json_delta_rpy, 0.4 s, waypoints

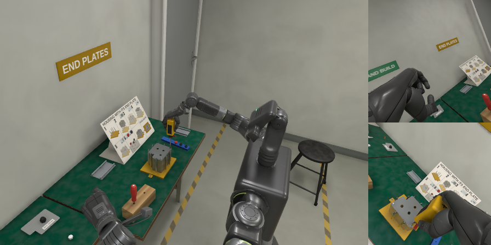R 537 -402 269, 0 5 -100, 96 27 1, 34, tips 26 23 124, 20 73 126, 3 71 125, -12 59 119, -28 68 109. L 450 340 447, 44 -49 -75, -74 27 -61, 7, tips 18 -31 106, 18 -63 108, 6 -44 74, -10 -40 66, -21 -39 60. Base. Camera 39 782 1138, 28 -79 -54, -93 -37 7

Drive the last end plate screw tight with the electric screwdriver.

{"right": {"position": {"x": -1.5, "y": 0.6, "z": 3.8}, "rotation": {"roll": 0.1, "pitch": -0.2, "yaw": 6.7}, "grip": 0.20, "thumb": {"thumb_x": -2.8, "thumb_y": 39.9, "thumb_z": -17.0}, "index": {"index_x": 0.4, "index_y": -28.4, "index_z": -9.1}, "middle": {"middle_x": 1.0, "middle_y": -11.0, "middle_z": -3.0}, "ring": {"ring_x": -1.0, "ring_y": 7.8, "ring_z": 2.3}, "little": {"little_x": 0.1, "little_y": -0.1, "little_z": 0.0}}, "left": {"position": {"x": -0.9, "y": 0.6, "z": -0.1}, "rotation": {"roll": -0.1, "pitch": 0.0, "yaw": 0.0}, "thumb": {"thumb_x": 0.0, "thumb_y": 0.0, "thumb_z": -0.1}, "index": {"index_x": 0.2, "index_y": 1.0, "index_z": -0.2}, "middle": {"middle_x": -0.1, "middle_y": -0.4, "middle_z": -0.2}, "ring": {"ring_x": -0.1, "ring_y": 0.6, "ring_z": -0.7}, "little": {"little_x": 0.2, "little_y": 0.0, "little_z": 0.0}}}
